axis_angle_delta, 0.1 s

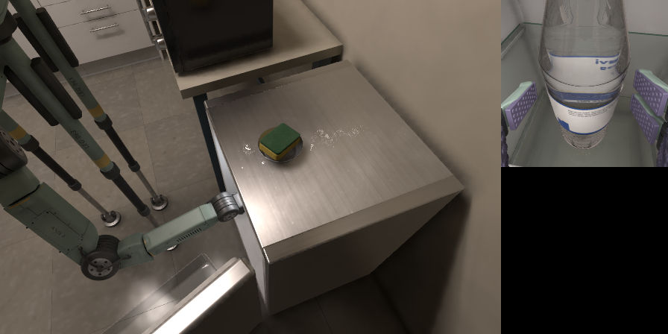R 351 680 601, -14 89 -44, 99 15 1, 95. Camera 790 441 1491, -54 15 -83, 34 94 -6

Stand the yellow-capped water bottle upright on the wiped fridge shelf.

position: 0.8 -3.9 0.0; rotation: -0.99 0.11 0.00 1.1; gripper: 11.0
